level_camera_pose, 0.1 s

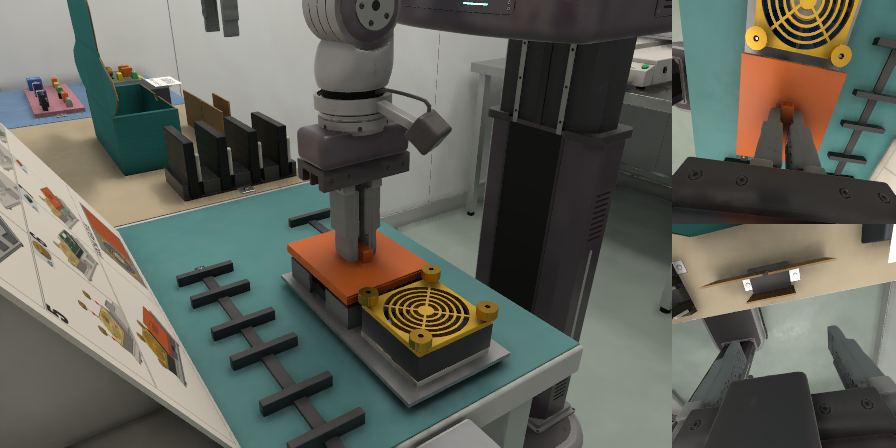R -225 114 1093, 0 100 0, -52 0 85, 94. L 15 256 471, 2 100 -1, -85 1 -52, 11. Base. Camera 1173, -1 45 90, 100 2 0
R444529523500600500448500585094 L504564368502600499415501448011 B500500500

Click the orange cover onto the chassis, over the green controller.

L504564368501600499415500448000
